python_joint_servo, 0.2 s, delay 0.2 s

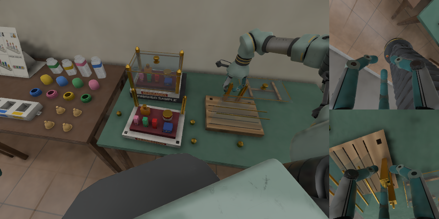R joints 100 65 -118 77 -106 86 -120, 486 -524 128, 0 0 -100, 25 -97 0, 31, tips 0 -24 146, 20 12 146, -21 12 146. L joints 121 78 -106 138 -114 117 -27, 299 344 272, 0 0 -100, 67 -74 0, 34, tips 0 25 146, 21 -13 147, -22 -13 147. Torso joints 406. Base. Camera 93 -26 634, 58 -21 -79, -34 -94 0
right.servo_j([1.737, 1.138, -2.059, 1.337, -1.855, 1.500, -2.100])
right.gripper.move(0.031)
right.move_thumb(0.000, -0.024, 0.146)
right.move_index(0.020, 0.012, 0.146)
right.move_middle(-0.021, 0.012, 0.146)
left.servo_j([2.112, 1.367, -1.845, 2.412, -1.992, 2.038, -0.473])
left.gripper.move(0.034)
left.move_thumb(0.000, 0.025, 0.146)
left.move_index(0.021, -0.013, 0.147)
left.move_middle(-0.022, -0.013, 0.147)
torso.move(0.406)
base.move(0.000, 0.000, 0.000)

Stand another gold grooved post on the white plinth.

right.servo_j([1.736, 1.139, -2.058, 1.339, -1.855, 1.498, -2.099])
right.gripper.move(0.024)
right.move_thumb(0.000, -0.020, 0.146)
right.move_index(0.017, 0.010, 0.146)
right.move_middle(-0.018, 0.010, 0.146)
base.move(0.000, 0.000, -0.001)
